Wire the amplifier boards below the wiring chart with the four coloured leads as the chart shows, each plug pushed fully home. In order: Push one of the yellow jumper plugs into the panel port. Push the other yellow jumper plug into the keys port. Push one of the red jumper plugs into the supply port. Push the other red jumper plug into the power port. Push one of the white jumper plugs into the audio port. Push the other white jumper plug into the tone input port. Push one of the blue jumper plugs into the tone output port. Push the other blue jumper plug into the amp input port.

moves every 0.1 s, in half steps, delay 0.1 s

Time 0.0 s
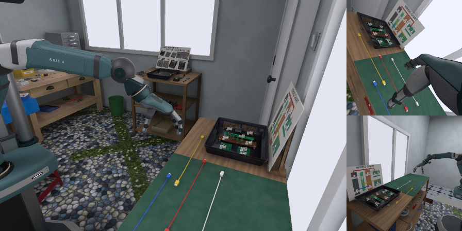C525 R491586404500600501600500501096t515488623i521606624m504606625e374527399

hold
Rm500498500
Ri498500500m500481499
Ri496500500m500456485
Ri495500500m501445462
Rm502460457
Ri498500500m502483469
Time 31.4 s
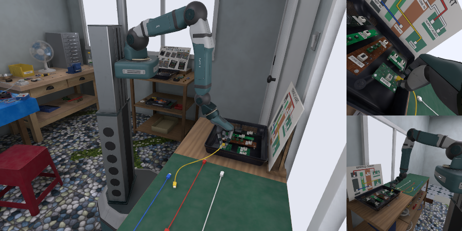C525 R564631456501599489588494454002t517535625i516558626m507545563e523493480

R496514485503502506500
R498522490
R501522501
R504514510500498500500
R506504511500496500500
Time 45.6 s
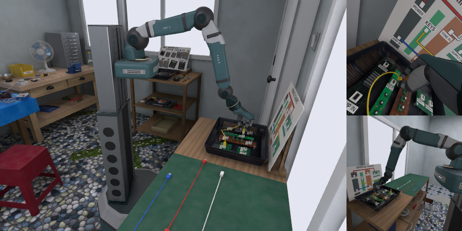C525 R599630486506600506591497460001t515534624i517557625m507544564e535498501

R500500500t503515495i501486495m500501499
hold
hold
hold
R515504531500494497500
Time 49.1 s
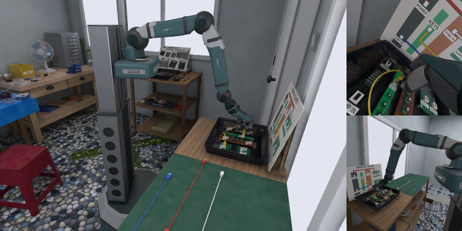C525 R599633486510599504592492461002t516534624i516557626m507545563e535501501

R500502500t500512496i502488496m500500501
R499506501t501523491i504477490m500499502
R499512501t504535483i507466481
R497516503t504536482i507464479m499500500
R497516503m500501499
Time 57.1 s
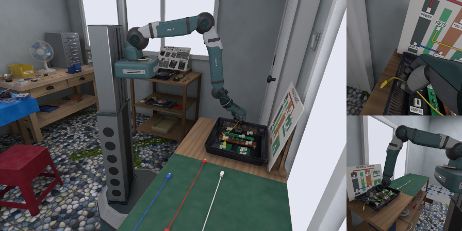C525 R602632517523591533582500443000t516535623i516555624m506543572e539501516

Rt499498502i499505502m500500502
Rt499497501i499503501m500500503
Rt500502499i500497499m500501500
Rt501505498i501493498m500500497
Rt500499501i500504501m500500499
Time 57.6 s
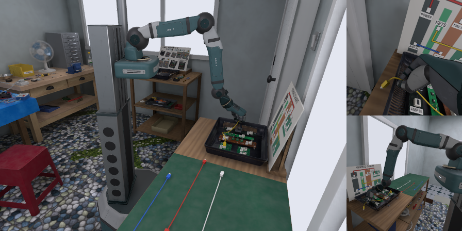C525 R602632517523591533582500443000t516537623i517554624m506544572e539501516

Rt499500502i499502502m500500503
hold
Rt500504501i500497501m500500502
Rt500506500i500495500
Rt500506500i501494500
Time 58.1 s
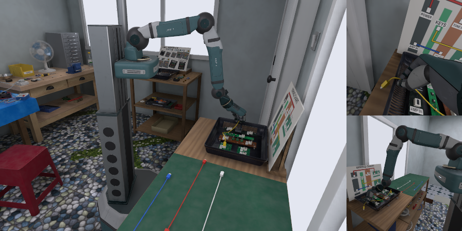C525 R602632517523591533582500443000t515539625i516555626m506544574e539501516

Rt500507499i501493498
Rt500507499i501493498
Rt500505498i500497499
Rt500509497i501493498m500500499
R493486499t501510496i502491497m500500497
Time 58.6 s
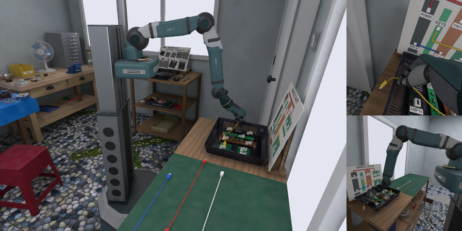C525 R602632517523591533582500443000t515540625i517551625m506544574e539501516

R484470499
R482462499m500500497
R483462497m500500497
R487474499m500500497
R494490500501500501500m500500497
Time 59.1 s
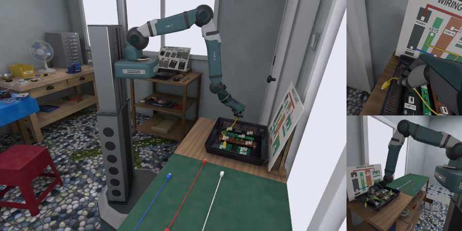C525 R598623517524591533582500442000t516541625i518551625m506544569e536492516

Rm500500497
R501500501500500500500m500500497
R500500500
Rm500501498
hold
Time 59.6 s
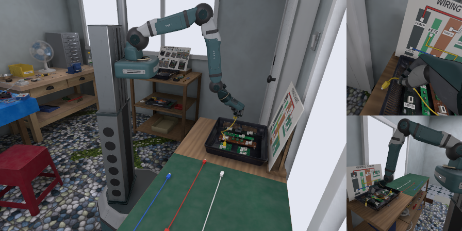C525 R598623517524591533582500442000t516541625i518551625m506544565e536492516

R497498500499498501500
R480490506494490506500
R461482515487482510500
R444474521482474516500
R432472524479466519500
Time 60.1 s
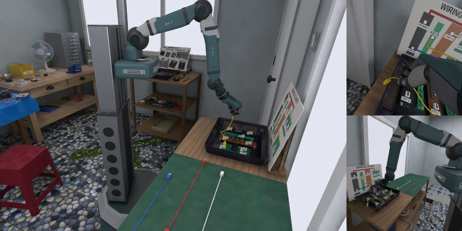C525 R592621518516595529587501450000t516541625i518551625m506545564e534488517

R427472524478464520500
R427474521478462520500
R425482514478462520500
R422490508479462521500
R421494504482462521500
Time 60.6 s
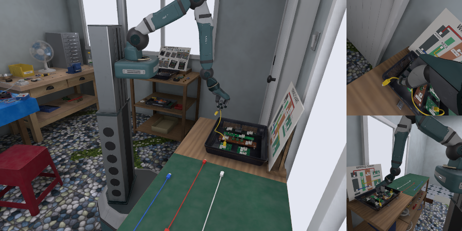C525 R571615522492599509598510482000t516541625i518551625m506545564e528475520

R419496500482462521500
R419498494483462523500
R421502487483462523500
R420506476485462521500
R417510464485462521500
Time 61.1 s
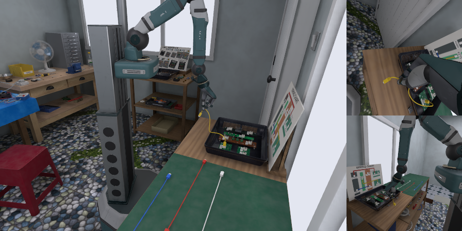C525 R545614518472595483594530517000t516541625i518551625m506545564e523468519

R417512456488462521500
R419512452488464521500
R419514446490466521500
R423518442492470520500
R433522432495474517500
